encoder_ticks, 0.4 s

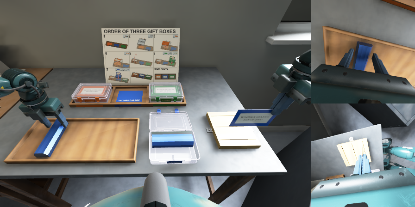R joints 108 73 -98 111 -82 97 -54, 401 -357 180, 0 0 -100, -100 -2 0, 1. L joints 90 68 -102 94 -91 76 27, 462 395 39, 2 -1 -100, 2 -100 1, 56. Torso joints 323. Base. Head 0 43. Camera 112 0 476, 73 0 -68, 0 -100 0
3278,2884,934,3308,1115,3154,1439,1,3067,2818,885,3112,1016,2915,2359,56,323,0,0,2048,2048,2537

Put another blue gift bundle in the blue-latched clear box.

3278,2884,934,3308,1115,3154,1439,1,3053,2813,882,3105,1011,2897,2358,56,323,0,0,2048,2048,2537
